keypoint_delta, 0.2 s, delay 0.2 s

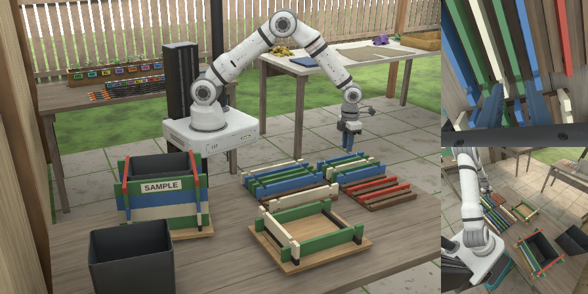R 484 716 1540, 0 100 0, 22 0 -98, 24. Base. Camera 880, -1 41 91, 100 3 0

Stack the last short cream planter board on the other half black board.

R539499550493500499507500503 B500500500
